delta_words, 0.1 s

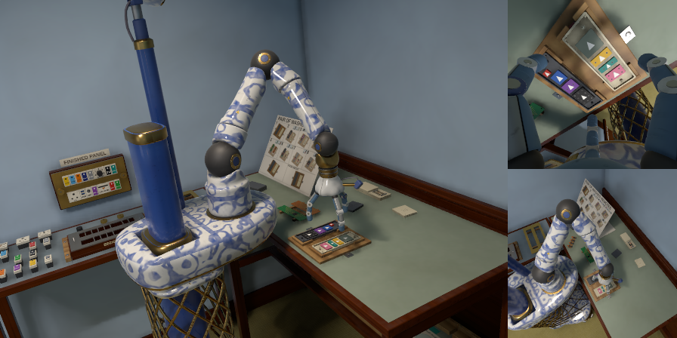R 170 659 1276, 1 100 1, -72 1 -69, 127, tips 0 -71 147, 62 36 147, -62 36 147. Base. Camera 760, -4 34 94, 99 13 0

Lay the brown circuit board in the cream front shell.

R left 7 down 2 away 32 ccw 19 close 15t500506499i492495499m509495499 B500500500
